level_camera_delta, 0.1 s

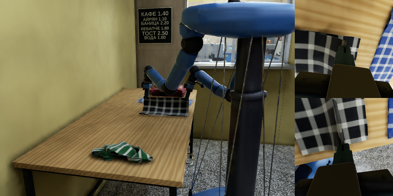R 292 451 1761, -21 96 18, 25 -13 96, 3. L -17 453 1841, -11 97 24, 25 -20 95, 2. Base. Camera 1359, 0 25 97, 100 2 0

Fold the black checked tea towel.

R500501499500500500497 L500500500500500500498 B500500500
